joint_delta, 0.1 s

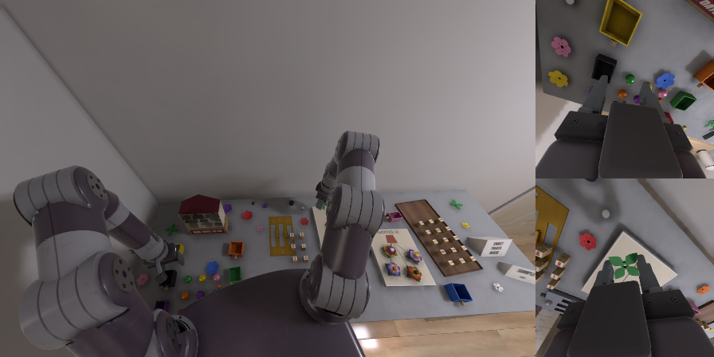R joints 33 48 22 85 1 26 -67, 418 -418 101, -1 1 -100, 55 -83 -1, 44. L joints 14 30 31 117 14 1 -28, 332 254 116, 1 0 -100, 0 -100 0, 59. Torso joints 824. Base. Head -17 50. Camera 17 -24 876, 62 -19 -77, -30 -96 0

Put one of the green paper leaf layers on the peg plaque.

R522532484460489523508499 L500501499501500499500500 B500500500 E501500
